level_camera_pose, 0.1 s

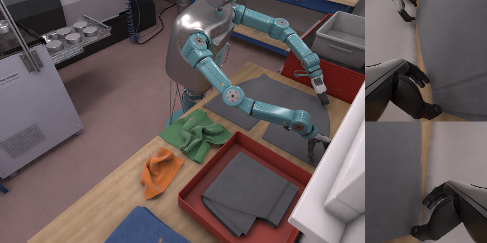R 603 839 556, 16 84 -52, 97 -4 24, 52, tips 15 13 124, 21 80 125, 4 80 125. L 771 838 940, 55 83 -4, 2 4 100, 52, tips 15 -13 124, 21 -80 125, 4 -80 125. Base. Camera 867, 0 74 68, 100 0 0
R651710389516584448597496524052t500500500i500500500m500500500 L693710485555583496502504600052t500500500i500500500m500500500 B500500500

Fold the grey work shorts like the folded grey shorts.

R651711389516584448597496524052 L693711485555583495502504600052m499500500
